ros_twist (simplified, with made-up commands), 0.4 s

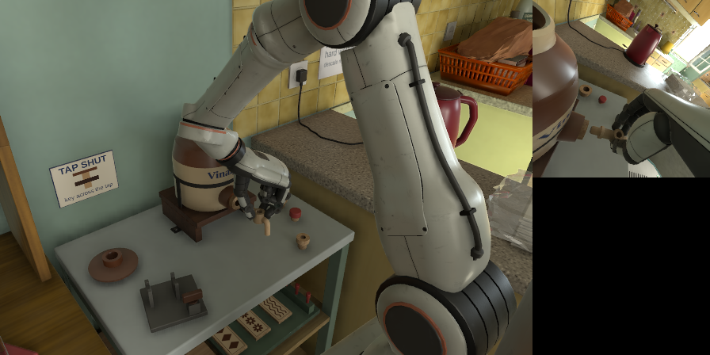R 564 -112 129, 3 -2 -100, -19 -98 1, 15, tips 22 46 176, 35 82 179, 9 83 177, -15 61 80, -31 59 73. Base. Camera -72 364 699, 68 -52 -52, -59 -80 4

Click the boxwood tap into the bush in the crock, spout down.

twist: {linear: {x: 0.000, y: 0.005, z: 0.000}, angular: {x: 0.00, y: 0.00, z: 0.00}}
gripper: {position: 0.000}
thumb: {thumb_x: 0.000, thumb_y: 0.000, thumb_z: 0.000}
index: {index_x: 0.000, index_y: 0.000, index_z: 0.000}
middle: {middle_x: 0.000, middle_y: 0.000, middle_z: 0.000}
ring: {ring_x: 0.000, ring_y: 0.000, ring_z: 0.000}
little: {little_x: 0.000, little_y: 0.000, little_z: 0.000}
cmd_vel: {linear: {x: 0.000, y: 0.000}, angular: {z: 0.000}}
